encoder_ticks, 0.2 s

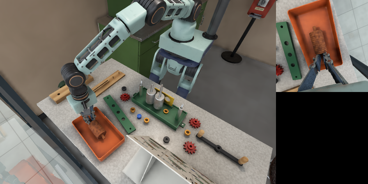R joints 1 70 -19 54 22 58 81, 685 -111 52, 1 0 -100, 98 -18 1, 11. Torso joints 437. Base. Camera 857 280 671, -55 -38 -75, -60 80 2
2061,2844,1828,2662,2296,2712,2967,11,437,0,0,2048

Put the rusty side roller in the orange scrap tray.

2058,2849,1826,2654,2291,2720,2968,32,437,0,0,2048
